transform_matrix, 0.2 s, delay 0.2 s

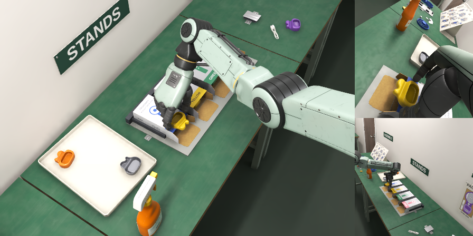R 677 -138 68, 0 1 -100, 1 100 1, 40, tips 19 15 149, 19 96 150, 8 53 82, -13 50 72. Base. Camera 229 403 1008, 38 -46 -80, -80 -60 -3
matrix: -1.000 0.006 -0.004 0.677 0.006 1.000 0.007 -0.138 0.004 0.007 -1.000 0.068; gripper: 0.040; thumb: 0.019 0.015 0.149; index: 0.019 0.096 0.150; middle: 0.008 0.053 0.082; ring: -0.013 0.050 0.072
base: 0.000 0.000 0.000

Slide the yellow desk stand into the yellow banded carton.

matrix: -0.987 0.154 -0.038 0.675 0.154 0.988 0.014 -0.138 0.040 0.008 -0.999 0.081; gripper: 0.039; thumb: 0.020 0.016 0.149; middle: 0.008 0.053 0.090; ring: -0.013 0.048 0.079
